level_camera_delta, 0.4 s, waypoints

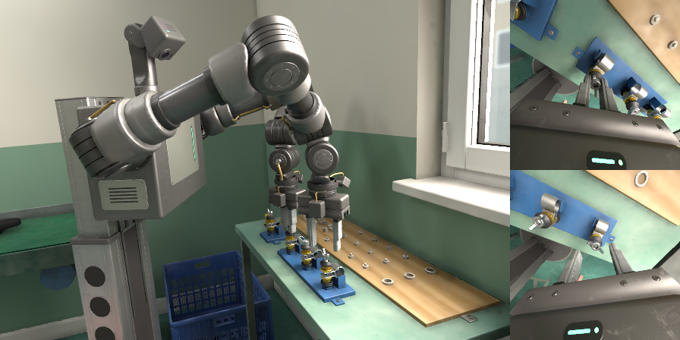R 142 338 786, 0 100 0, 82 0 -57, 51. L 75 370 995, 0 100 0, 69 0 -73, 17. Base. Camera 455, -1 19 98, 100 7 0

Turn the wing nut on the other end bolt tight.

R501524500 L500503501500500500484 B500500500
